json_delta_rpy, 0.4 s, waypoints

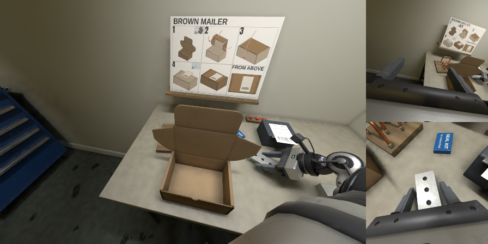R 242 -429 26, 65 27 -71, 38 -92 0, 64. L 314 294 377, 77 -56 -30, -58 -81 4, 110. Base. Head -22 42. Camera 118 -31 471, 69 -28 -67, -37 -93 0

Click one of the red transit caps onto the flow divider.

{"right": {"position": {"x": -8.3, "y": -3.5, "z": 19.4}, "rotation": {"roll": 0.0, "pitch": 0.0, "yaw": 0.1}}, "left": {"position": {"x": 0.0, "y": -0.1, "z": 0.0}}, "head": {"pan": 0.1, "tilt": 0.0}}
